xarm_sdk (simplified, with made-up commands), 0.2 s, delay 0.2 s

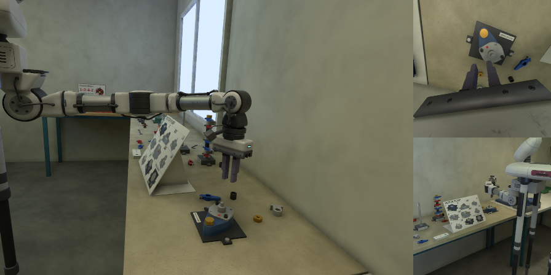R 757 -427 184, 0 0 -100, -29 96 0, 21. Base. Camera 329 -983 456, 51 83 -22, 86 -50 7
arm.set_servo_cartesian([757.2, -426.6, 183.9, 180.0, -0.1, -163.0])
arm.set_gripper_position(163)
base.move(0.0, 0.0, 0.0)

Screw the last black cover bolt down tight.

finish()
